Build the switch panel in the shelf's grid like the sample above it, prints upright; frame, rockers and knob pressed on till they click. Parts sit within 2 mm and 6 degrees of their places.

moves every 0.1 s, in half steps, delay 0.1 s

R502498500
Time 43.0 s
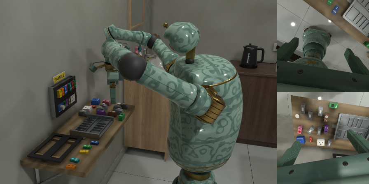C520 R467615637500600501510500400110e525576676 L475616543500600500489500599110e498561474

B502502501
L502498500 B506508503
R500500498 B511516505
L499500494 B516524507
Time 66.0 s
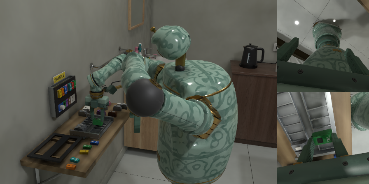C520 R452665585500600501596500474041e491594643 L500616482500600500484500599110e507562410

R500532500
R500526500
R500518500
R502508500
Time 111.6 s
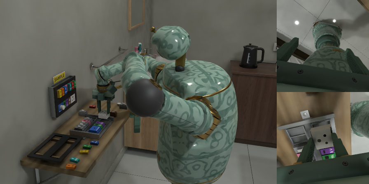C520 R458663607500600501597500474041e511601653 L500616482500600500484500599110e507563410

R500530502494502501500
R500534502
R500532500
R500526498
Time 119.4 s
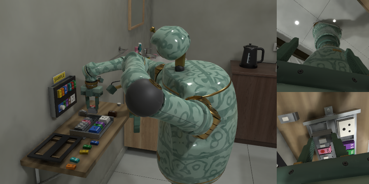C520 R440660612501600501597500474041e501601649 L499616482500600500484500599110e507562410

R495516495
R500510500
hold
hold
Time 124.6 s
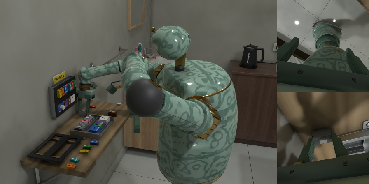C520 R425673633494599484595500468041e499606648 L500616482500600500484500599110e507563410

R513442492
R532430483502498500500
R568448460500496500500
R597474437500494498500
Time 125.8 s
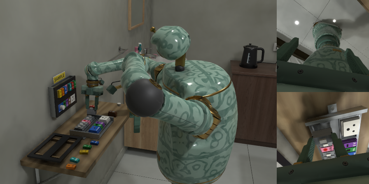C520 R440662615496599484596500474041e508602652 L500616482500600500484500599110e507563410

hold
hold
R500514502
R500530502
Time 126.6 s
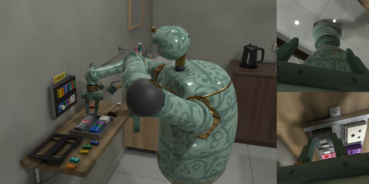C520 R440669616496599484597500474041e507604652 L500616482500600500484500599110e507563410

hold
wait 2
R500498500
hold
hold
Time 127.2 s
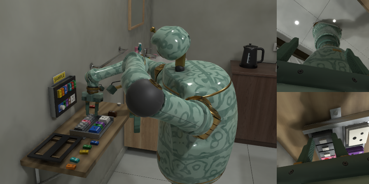C520 R440671616496599484597500474041e507603652 L500616482500600500484500599110e507563410

hold
R500500500500500500510
hold
hold
R502498500
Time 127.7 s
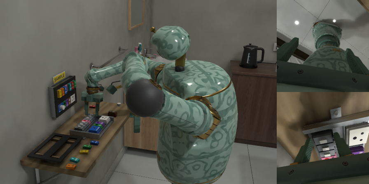C520 R439672616496599484597500474051e507603652 L500616482500600500484500599110e507563410

R502494500
R502484500
R507474503500500500503
R518468509502500498500
R536472520506502497500
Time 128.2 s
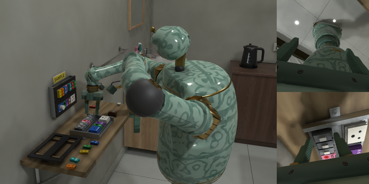C520 R440669616496599484596500474054e508602652 L500616482500600500484500599110e507563410

R563484536512506496500
R583496549513506496504
R595502557515506493500
R588506552515506493500
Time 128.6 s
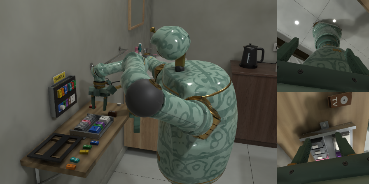C520 R452665623497600491596500471058e519601656 L500616482500600500484500599110e507563410

R567514540512506496500
R545522527508504497500
R525522514
R509516505
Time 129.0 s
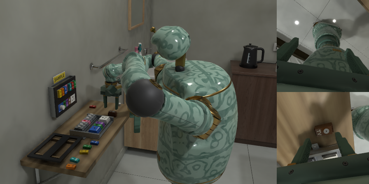C520 R466667632500600500594500467058e532599657 L500616482500600500484500599110e507563410

hold
R500502500
hold
hold
hold
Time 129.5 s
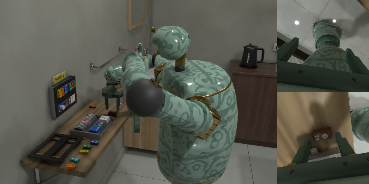C520 R467670633500600500594500467058e533599657 L500616482500600500484500599110e507563410

hold
R500500498
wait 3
R500506500
R500514502502500500500
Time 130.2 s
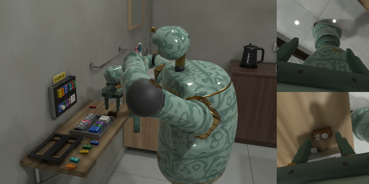C520 R467670632500600500594500467058e532599657 L500616482500600500484500599110e507563410

R500518502
R500516500
R500510500
R502506500500500500472
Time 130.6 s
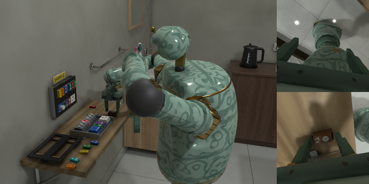C520 R467674633501600501594500467058e531600657 L500616482500600500484500599110e507563410

hold
R500500500
R500500500
R500498500
R500482500e509508503
R500464500500498500500e512504500
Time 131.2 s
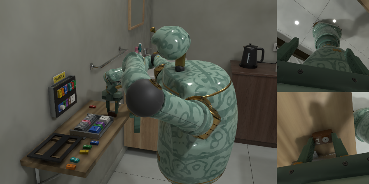C520 R467674633501600501594500467041e531600657 L500616482500600500484500599110e507563410

R501440496500490500500
R501430492500478500500
R495446483500452500500
R491474473500424500500
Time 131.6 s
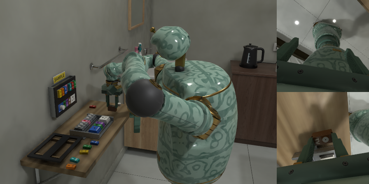C520 R467663632500600501597500474041e533600657 L500616482500600500484500599110e507563410

R486492464500408500500
R486498462500402500500
R487500460498400500500
R487500460498400500500
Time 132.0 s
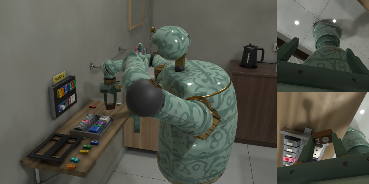C520 R464660625500600501593499536041e528600657 L500616482500600500484500599110e507563410

R488500462500400500500
R488498462500400502500
R487498460498400502500
R487498460498400500500
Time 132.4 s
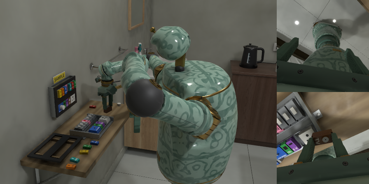C520 R462660617500600501545499589041e521600656 L500616482500600500484500599110e507563410

R488500462500400500500
R488500462500398500500
R487500460500400500500e460498492
R487498460498400500500e462496488
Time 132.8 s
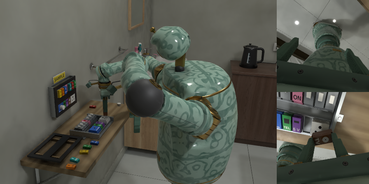C520 R459660608500600501473499596041e514601654 L500616482500600500484500599110e507563410

R486496462498400502500e463498486
R488500463500402500500e465502487
R491502469500418500500e472500490
R494506479498440500500
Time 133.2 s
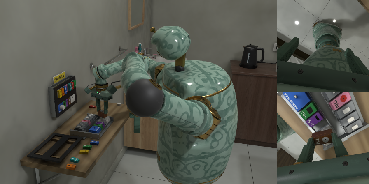C520 R456660600500600501415500553041e506601651 L500616482500600500484500599110e507563410

R496512490498466500500
R500516498500488500500
hold
R502504500500500502500
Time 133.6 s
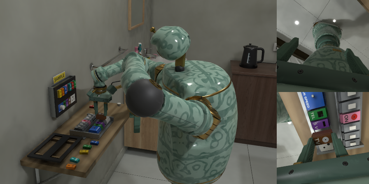C520 R455662597501600500404501527041e503602650 L500616482500600500484500599110e507563410

hold
R500498500500500500500
hold
hold
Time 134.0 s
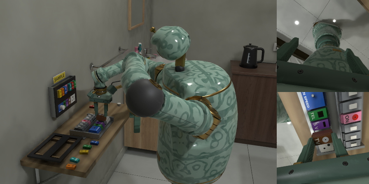C520 R455663597500600500404500527041e503602650 L500616482500600500484500599110e507563410

R502516502502500500500
R503532504504500499500
R500536502
R500532500
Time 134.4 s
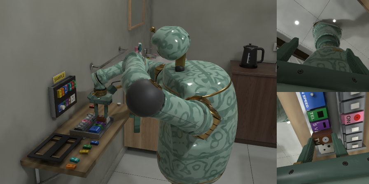C520 R455666598501600502404500526041e502602650 L500616482500600500484500599110e507563410

R500526500
R500520500
R500518500
R500504500
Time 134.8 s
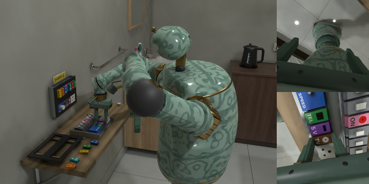C520 R455672598501600502404500526041e501604649 L500616482500600500484500599110e507563410

hold
hold
R500500500
hold
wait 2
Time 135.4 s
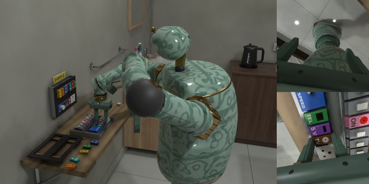C520 R455672598501600502404500526041e502604649 L500616482500600500484500599110e507563410

hold
hold
hold
hold
R500500500500500500510
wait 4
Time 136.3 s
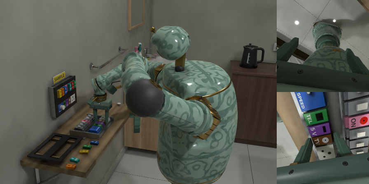C520 R455672598501600502404500526051e501604649 L500616482500600500484500599110e507563410

R500488500
R500476500
R497468494500512502500
R493466485500530500500
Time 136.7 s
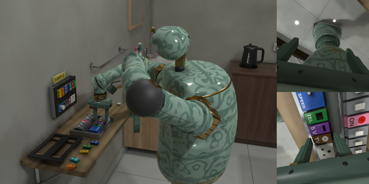C520 R455670598501600502404500526051e502604650 L500616482500600500484500599110e507563410

R487474470500552500500
R479488457500574500500
R473498448500588502500
R468500442500594502500
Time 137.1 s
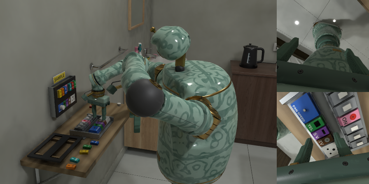C520 R452665592501600502419500559051e496603647 L500616482500600500484500599110e507563410

R466498443500594502500
R464498443500596502500e442486455
R464498443500594502500e446482454
R460498444500594502500
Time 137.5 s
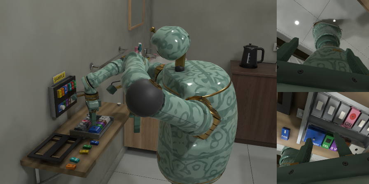C520 R445665580500600502475499597051e484601638 L500616482500600500484500599110e507563410

R458498444498594500500
R455500447500594500500
R451498447500596502500
R451498447500594502500
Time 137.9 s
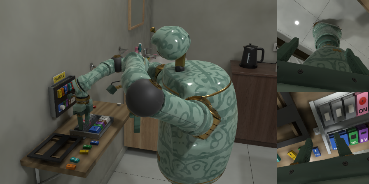C520 R436665568501600501543498590051e474598627 L500616482500600500484500599110e507563410

R447498448498594502500
R445498450500594502500
R443498451500594502500e466480431
R443500451500594502500
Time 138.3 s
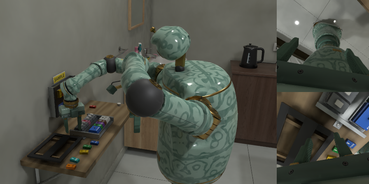C520 R425665557501600501591499542051e465596613 L500616482500600500484500599110e507563410

R448510456498584502500
R460526468498568502500
R477532482500544502500
R491528493500520502500
